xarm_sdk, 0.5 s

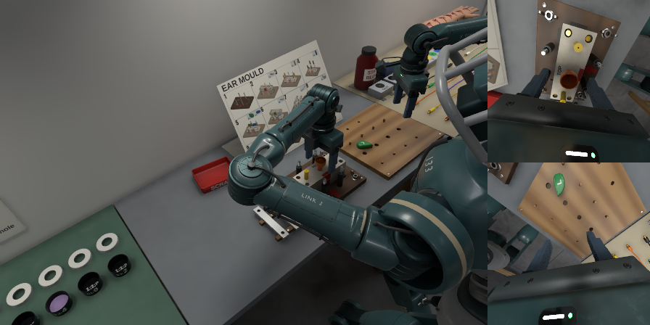R 352 -228 144, 1 0 -100, 83 -56 1, 66. L 394 74 86, -1 -1 -100, -100 -1 1, 74. Base. Camera -76 621 751, 63 -39 -67, -60 -79 -10
right.set_servo_cartesian([352.1, -228.0, 143.8, 179.7, -0.2, 56.1])
right.set_gripper_position(514)
left.set_servo_cartesian([394.2, 74.2, 86.2, 179.5, -0.8, -89.2])
left.set_gripper_position(575)
base.move(0.0, 0.0, 0.0)

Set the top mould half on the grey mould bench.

right.set_servo_cartesian([352.3, -227.7, 143.7, 179.7, -0.2, 56.1])
left.set_servo_cartesian([394.1, 74.0, 44.0, 179.6, -0.9, -90.3])
base.move(0.1, 0.1, 0.0)
